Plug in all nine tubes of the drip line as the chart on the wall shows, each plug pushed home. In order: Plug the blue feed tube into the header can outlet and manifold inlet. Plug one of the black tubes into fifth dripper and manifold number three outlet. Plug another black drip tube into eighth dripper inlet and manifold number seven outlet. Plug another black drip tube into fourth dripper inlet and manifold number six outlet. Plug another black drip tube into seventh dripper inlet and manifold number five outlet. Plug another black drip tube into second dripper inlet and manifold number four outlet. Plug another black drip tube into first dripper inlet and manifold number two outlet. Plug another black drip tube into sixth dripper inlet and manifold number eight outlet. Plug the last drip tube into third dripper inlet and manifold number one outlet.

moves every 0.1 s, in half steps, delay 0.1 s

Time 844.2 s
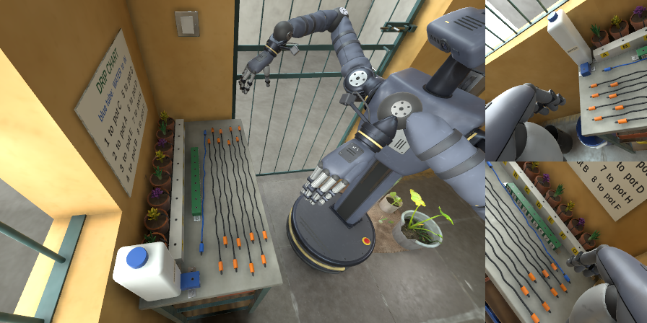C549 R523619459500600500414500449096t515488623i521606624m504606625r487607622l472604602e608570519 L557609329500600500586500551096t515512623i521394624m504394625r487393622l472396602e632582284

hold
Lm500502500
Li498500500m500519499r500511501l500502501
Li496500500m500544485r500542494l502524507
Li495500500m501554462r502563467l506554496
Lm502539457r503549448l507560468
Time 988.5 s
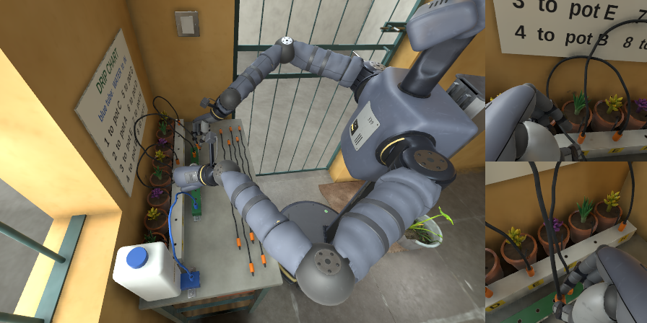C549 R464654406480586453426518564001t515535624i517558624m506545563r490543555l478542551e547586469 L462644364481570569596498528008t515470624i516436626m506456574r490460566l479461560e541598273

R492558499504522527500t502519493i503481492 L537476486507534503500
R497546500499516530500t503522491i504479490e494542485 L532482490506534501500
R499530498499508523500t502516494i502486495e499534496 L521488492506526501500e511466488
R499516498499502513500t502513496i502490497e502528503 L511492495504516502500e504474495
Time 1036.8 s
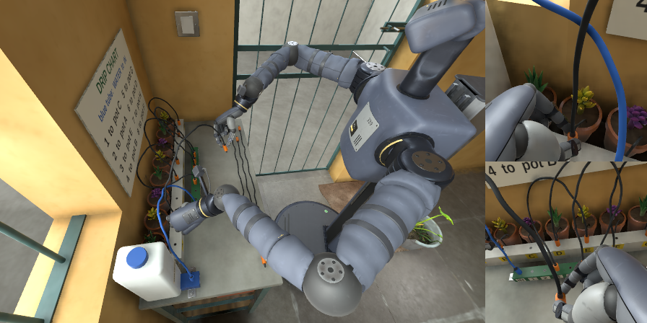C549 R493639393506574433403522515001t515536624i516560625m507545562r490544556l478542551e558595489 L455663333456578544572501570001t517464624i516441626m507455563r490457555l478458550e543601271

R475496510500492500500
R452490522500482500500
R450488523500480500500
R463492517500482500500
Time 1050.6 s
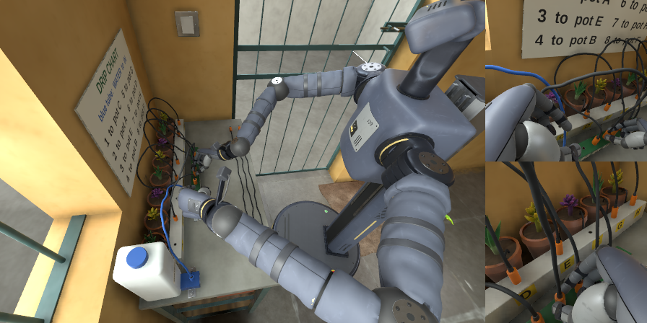C549 R464673387451577460436499576004t515533624i516561625m506544572r490541561l479540555e544617453 L475638342504565576600500495008t515470625i515437625m506456574r491459566l479461560e560592256

R497488500499500498500t500498500m500500502r500500502l500500502
R496482501i499502500r500500502
R496486501t500501500r500500502l500500502
R498494501r500500502
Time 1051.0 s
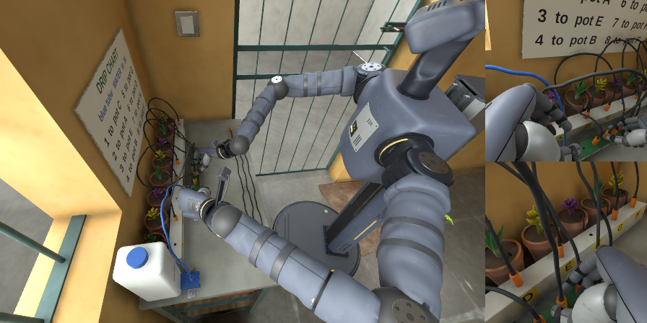C549 R463671387451577459436500577008t515530625i515563626m506544574r490541564l478539558e544616453 L475638342504565576600500496008t515470625i515437625m506456574r491459566l479461560e560592256

hold
Rl501500501
Rt500505500i500496500
Rt500506500i501494500
R501500502t500506500i501494500
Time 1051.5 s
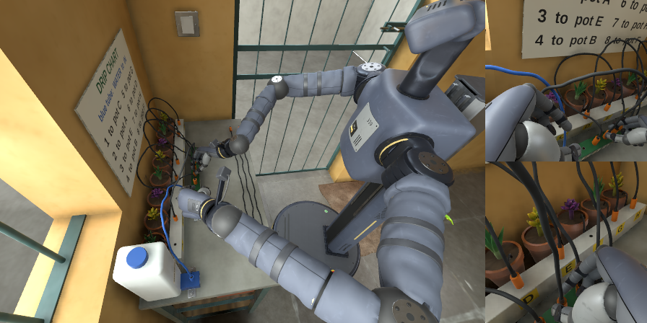C549 R463671387451577459436500577004t515533625i515561626m506544574r490541566l479539559e544615453 L475638342504565576600500496008t515470625i515437625m506456574r491459566l479461560e560592256

Rt500506500i501494500
Rt500504500i501494500
Rt500505498i501494498
Rt501518494i503482493m500500497r500500498l500500498
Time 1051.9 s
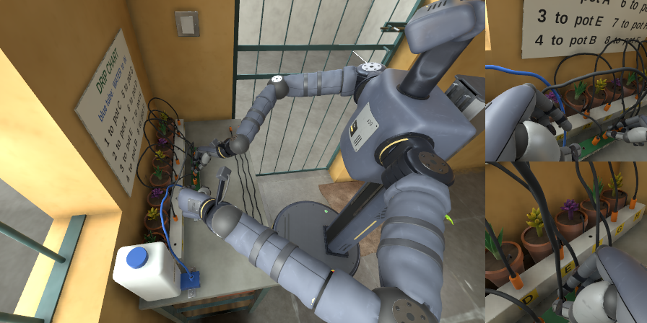C549 R463670387451577459436500577000t515537625i516556627m506544574r490541566l479539559e544615453 L475638342504565576600500495008t515470625i515437625m506456574r491459566l479461560e560592256

R502504499t503528489i505473488r500500497
R500508500t501522492i503479492m500500497r500500497l501500497
R501516502t501519493i503481493m500500497r500500497
R503524500499500498500t502522492i504479491m500500497r500500497l501500498e501508494
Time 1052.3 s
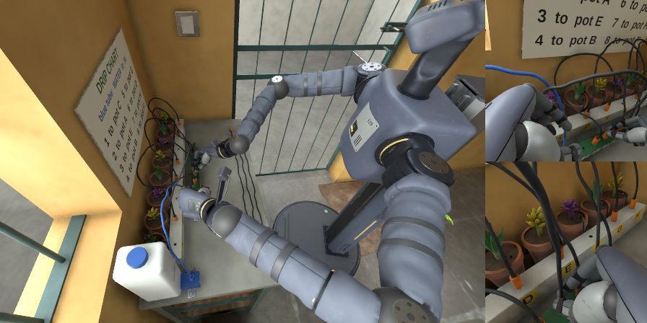C549 R463671387451577459436499576000t516539625i517555626m506544571r490541563l479540557e544615453 L475637342504565576600500495008t515470625i515437625m506456574r491459566l479461560e560592256

R501532502t501525490i502475489m500500497r500500497l500500498e502508496
R502538503t501527488i503472487m500500497r500500497l500500498
R504546502t502531486i506470485m500500497l500500498
R503552500t502533484i506468483m500500497r500501497l500501498
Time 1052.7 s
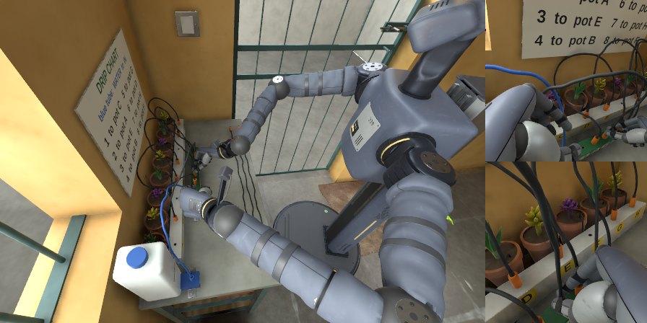C549 R463671387450576459436499577000t517539625i517554626m506544567r490541560l479540554e544616453 L476637342503565576600500495008t515470625i515437625m506456574r491459566l479461560e560592256

R501550502m500500497l500501498
R504542502m500501498
R504526502m500501498r499501499l500501499
R503508500
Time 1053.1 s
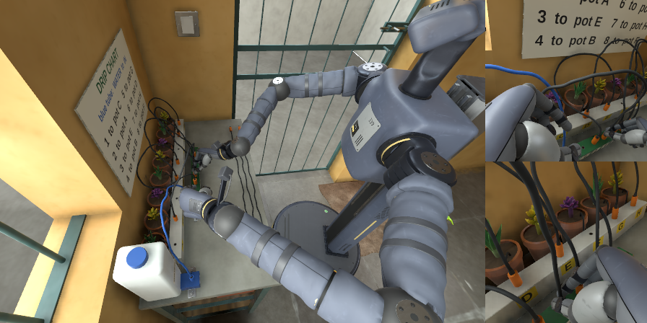C549 R463673387449576459435499576000t518539625i517554626m506544563r490541557l479541552e545617453 L476637342503565576600500496008t515470625i515437625m506456574r491459566l479461560e560592256

R500500500
R503494500e497488500
R503492500
hold
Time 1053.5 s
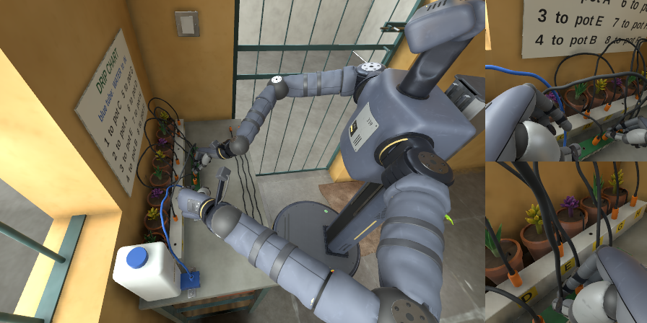C549 R463672387452577459436500576000t516539625i516554626m506545563r490542556l478541551e544616453 L475638342504565576600500495008t515470625i515437625m506456574r491459566l479461560e560592256

hold
R500500500t503533484r500501499
R500504500t502524489i505477489m500500502r500500501l500500501
Rt500506496i501495496m500499507r500499504l501497503
R501500502t499493499i499508499m500500507r500499506l501498505 L501500502498500501500
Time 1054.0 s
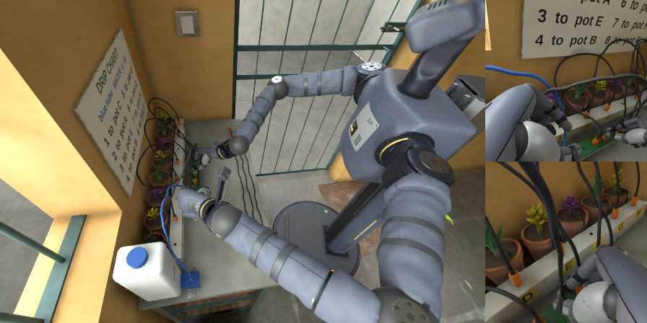C549 R463672387452577459436500576000t515539625i516554626m506545563r490542556l478541551e544615453 L475638342504565576600500496008t515470625i515437625m506456574r491459566l479461560e560592256

R507486507t499491500i499509500m500499508r500499505l500499504 L510500503492500499500
R516468516t500491500i499509500r500500502l500500503 L521498505483500500500
R525450522t500496500i499507500m500499503r500500502 L533498506476498500500
R530442525t500499500r500500502l501500502e503464542 L541500503472498498500
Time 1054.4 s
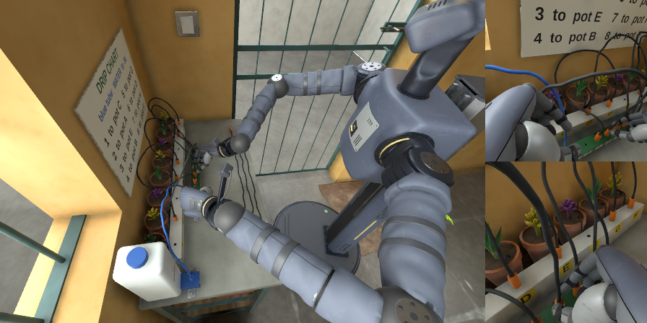C549 R464669388452577459436500576007t515531624i515562625m506544573r490541562l478539557e545614456 L477638342504570572600499496008t515470625i515437625m506456574r491459566l479461560e560589256

R532440529508496497500i500501500m500500501r500500502 L543504499470498496500
R531442530518490495500i500498500r500500502l500500502 L543508494469496498500
R530446535526486492500l500500501 L540508491470496499500
R532452541529484489500r500499501e507442534 L540508491470498499500e503484500
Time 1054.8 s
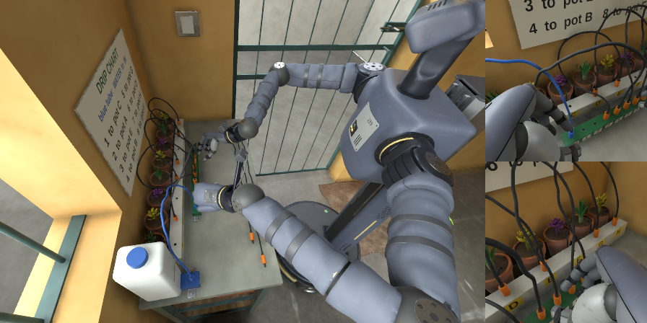C549 R471658394453579461434498575010t515530624i515566625m506543574r490541564l479539558e546605465 L485639342504582557600497498008t515470625i515437625m506456574r491459566l479461560e562586255

R529458548531484488500 L539510490469498498500
R528464554531484488500 L539510490470498496500
R527476559531484488500 L538512488470498496500
R527484562531484488500e521460537 L538514488469498498500
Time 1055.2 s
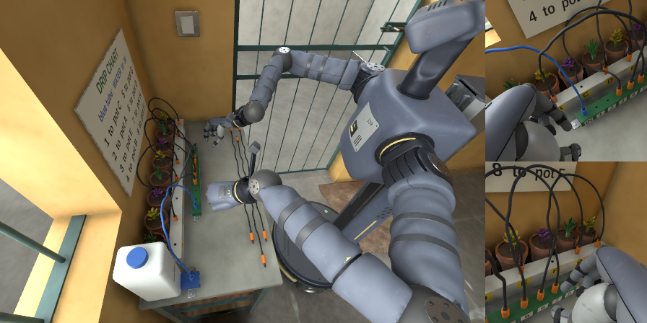C549 R478647405465591477424486564009t515530624i515564625m506543574r490540566l478539559e548594473 L495641338503594535600496501008t515470625i515437625m506456574r491459566l479461560e563583255

R523492564531484488500e523464535 L536518489469498498500
R522496565529484489500e524470534 L536520489469498498500
R522502565529484489500 L534526489470498496500
R519502565531484488500 L530528491470498496500
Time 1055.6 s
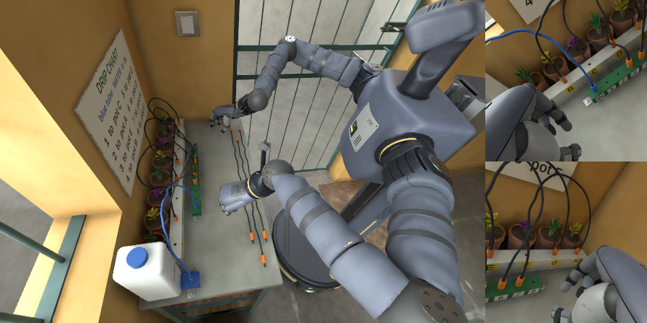C549 R484645420474597495416480550009t515530624i515564625m506543574r490540566l478539559e553586481 L503645334504599512600495504008t515470625i515437625m506456574r491459566l479461560e560581257

R519504565531484488500 L529532492470496499500e461484532
R519506565529484489500 L527534493470496499500
R521512564530484491500 L524536495469498498500
R521520564532484490500 L522538497470498496500
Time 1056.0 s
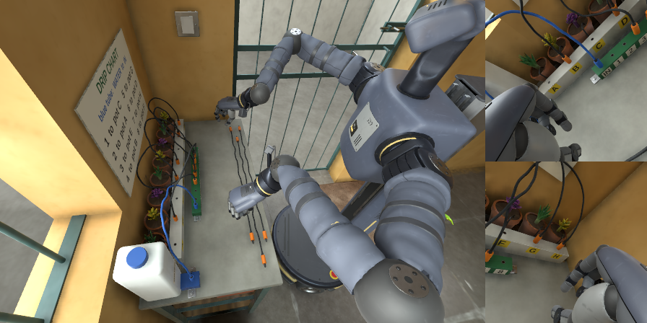C549 R489646435482597515409478534009t515530624i515564625m506543574r490540566l478539559e559582488 L509652331505599490600495508008t515470625i515437625m506456574r491459566l479461560e553579263

R520528559531484488500e519492521 L519540496470498496500
R518536556529484489500e514494512 L518542497470498499500
R516546550529484489500e509504509 L514542500470496499500
R514556541531482488500 L514544500469496498500e448512569
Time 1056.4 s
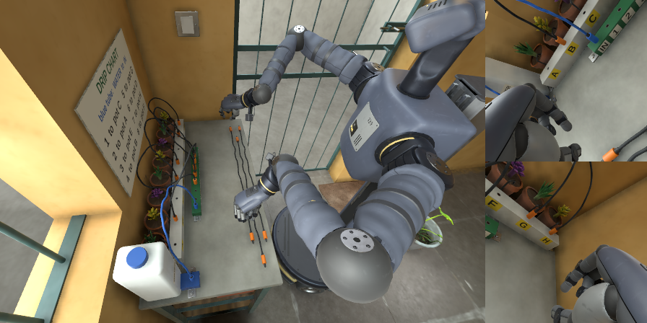C549 R493652450487593535404479517009t515530624i515564625m506543574r490540566l478539559e563581493 L514661330507594468599496511008t515470625i515437625m506456574r491459566l479461560e542579274

R511562534532484490500 L513544501470498496500
R508566526530484491500e486538490 L510544500470498496500
R508568519529484489500e488552494 L510544500470496499500
R506562515529484489500 L510540500470496499500
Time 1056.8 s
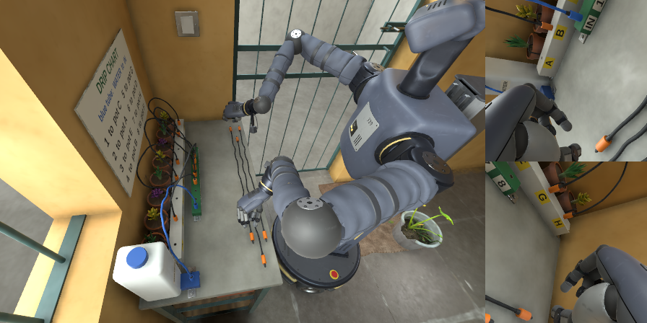C549 R496663457488584552401485502009t515530624i515564625m506543574r490540566l478539559e562586492 L516669329510586450599497513008t515470625i515437625m506456574r491459566l479461560e532584290

R505552511530484491500 L508534501470498499500
R505542507530484491500 L506528501472498498500
R502528503526486492500e504556502 L504518499476498497500
R501518502519490492500 L503510500482498498500
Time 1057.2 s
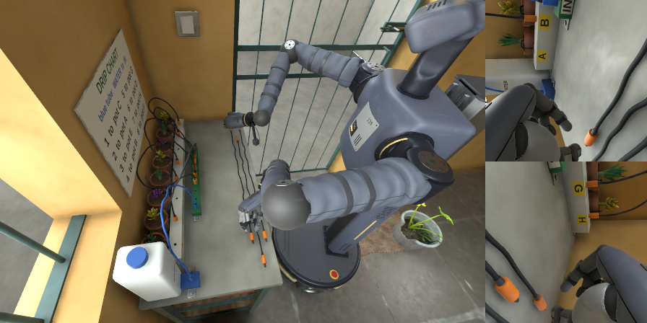C549 R497676461487570570401495486009t515530624i515564625m506543574r490540566l478539559e558593488 L518677328512570430599499517008t515470625i515437625m506456574r491459566l479461560e526592304

R503510505509496496500 L502504503
L501502502497500500500
hold
hold
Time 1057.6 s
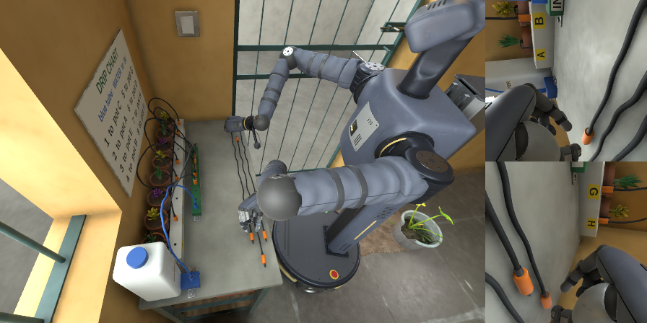C549 R497678462485564576402500481009t515530624i515564625m506543574r490540566l478539559e559600489 L519678328513564424598500517008t515470625i515437625m506456574r491459566l479461560e525595309

hold
hold
hold
R501498502 L500498500
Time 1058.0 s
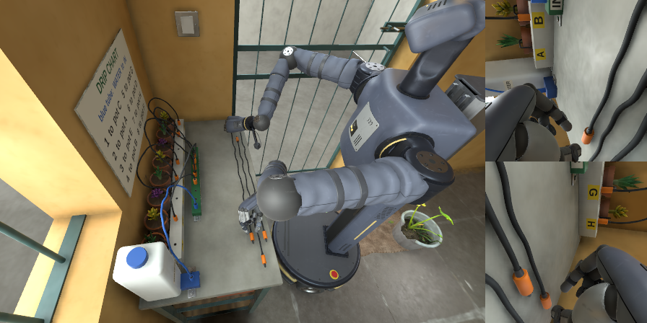C549 R497678462485564576402500481009t515530624i515564625m506543574r490540566l478539559e559600489 L519678328514564424598500517008t515470625i515437625m506456574r491459566l479461560e525595309

hold
hold
hold
R498504501 L500514500500504500500
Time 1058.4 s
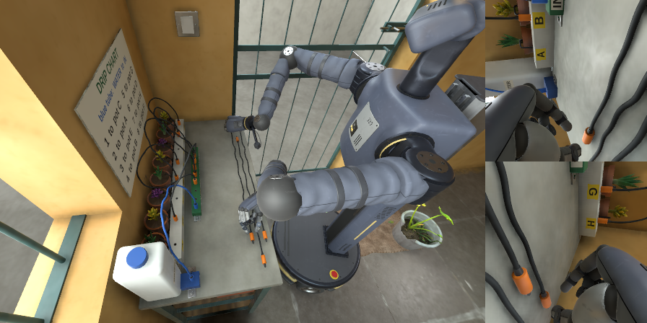C549 R497678462485564576402500481009t515530624i515564625m506543574r490540566l478539559e559600489 L519678328514564424598500517008t515470625i515437625m506456574r491459566l479461560e525594309

R498508504 L501524502500506500500
R499510506500502500500 L500524500
R500510507500504500500 L500516500500502500500
R499510506500504500500 L497510500
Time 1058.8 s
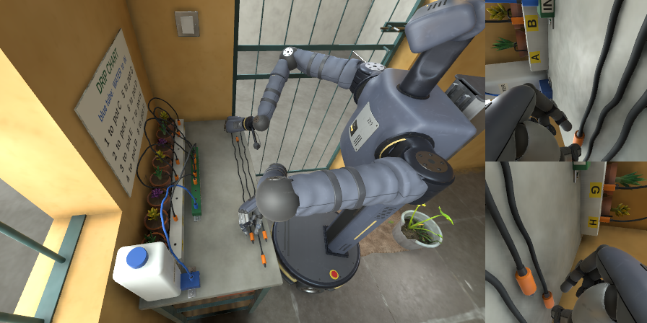C549 R497680463486564576402500482009t515530624i515564625m506543574r490540566l478539559e559601489 L519682328512564424599500515008t515470625i515437625m506456574r491459566l479461560e524597310

R499512506 Le499498506
R498516504 L497506500
R500518503 L498508501
R500516500 L500508500
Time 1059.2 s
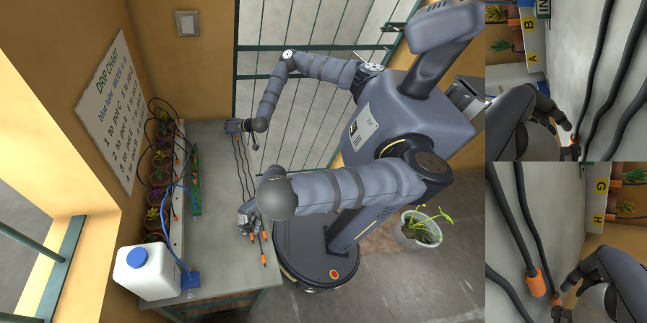C549 R497683464487564576401500483009t515530624i515564625m506543574r490540566l478539559e559603489 L518684328511564424599500514008t515470625i515437625m506456574r491459566l479461560e524598311

R502510499
R500504500 L502502499
R500502500t501503500i501498500
Rt502513497i502488497m500500498r500500498l501500499
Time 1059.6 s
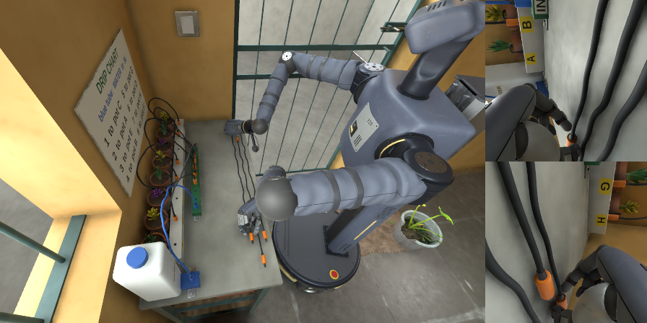C549 R497685464487564576401500483009t514530624i515564625m506543574r490540566l478539559e559604488 L518685328511564424599500514008t514470625i515436625m506456574r491459566l479461560e524598311

Rt503523492i504478492m500500497r500500497l501500497 Lt501500499
Rt503525490i504475489m500500497r500500497 Lt501495499i500504500
Rt503524489i505474488m500500497r500500497l501500497 Lt501495500
Rm500500497r500500497 Li501505500
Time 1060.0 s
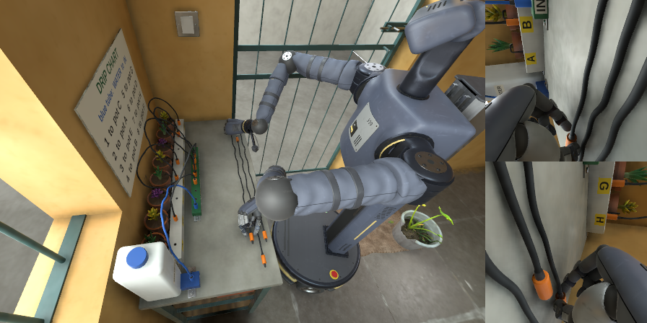C549 R496684464487563576401499484000t515537623i519560625m506543571r490540563l479539557e559604488 L518685328511564424599500514005t515467624i515437626m506456574r491459566l479461560e524598311

Rt504523490i503474488m500500497r500500497l500500498 Lt500497500i501506500
Rt504520491i504477490m500500497r500500497l500500498 Li501507500
Rt504523490i505476489m500500497l500501498 Lt500494498i501507497
Rt504524489i504474488m500500497r500501498l500501498 Lt502483494i503518493m500500497r499500498l500499498
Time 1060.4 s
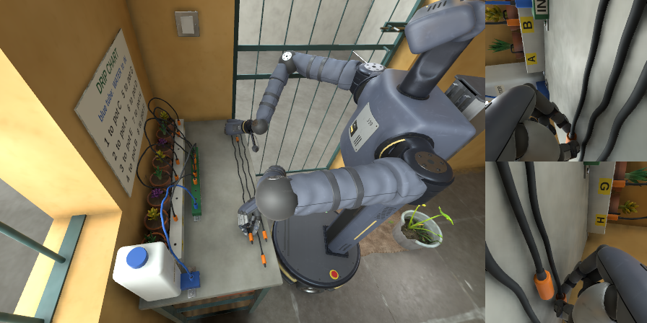C549 R497684464487563576401499484000t515537623i518559625m506544567r490540559l479539554e559604488 L518685328511564424599500514002t515466625i515440627m506456574r491459566l479461560e524598311

Rm500500497r500501498 Lt503473488i505527486r499500497l501500497
Rt504521491i504477490l500501498 Lt504471487i506530485m500500497l501500497
Rt504524489i504475488m500501498r500501499 L500502500m500500497r500500497l501500497
Rl500501499 Lm500500497r500500497
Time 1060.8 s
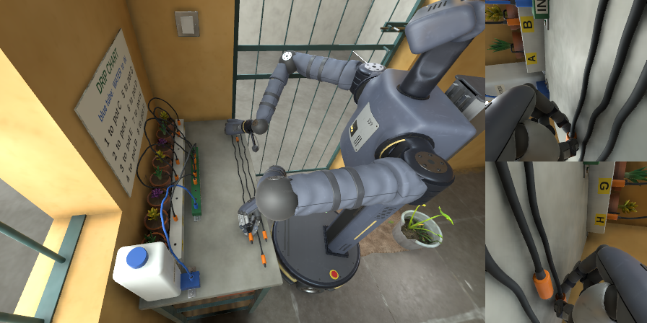C549 R497684464487563576401499484000t515537623i518559625m506544564r490541557l478541551e559604488 L518685328511564424599500514000t515463624i516441626m506456571r490460563l479461557e524598311

Rt505524490m500501499r500502499 Lm500500497l500500498
Lm500500497r500499497l500500498
R500502500499500498500 L500500500
R500490500490502497500 L499490498508500501500m500500497r500499497l500499498
